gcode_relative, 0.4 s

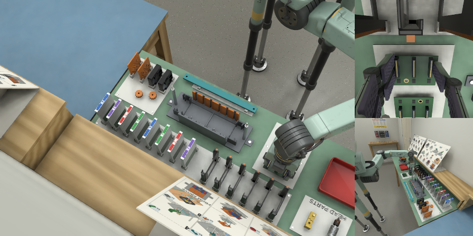R 669 97 29, 0 0 -100, -15 -99 0, 57. Base. Camera 1029 35 1146, -33 -22 -92, -39 92 -9

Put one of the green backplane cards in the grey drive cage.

G91 G1 X-1.0 Y-0.7 Z8.9 A0.0 B0.0 C0.0 S47.7
